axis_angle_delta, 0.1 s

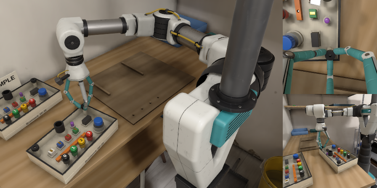R 521 34 70, 0 0 -100, 95 -32 0, 18, tips 0 -15 198, 14 7 199, -13 8 199. Base. Camera -127 376 711, 54 -55 -64, -71 -70 0

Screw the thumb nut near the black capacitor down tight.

position: 0.0 0.0 0.1; rotation: 0.00 0.00 -1.00 37.5; gripper: 0.4; thumb: 0.0 0.7 -0.2; index: -1.4 -0.6 -0.5; middle: 1.1 -0.8 -0.5
base: 0.0 0.0 0.0
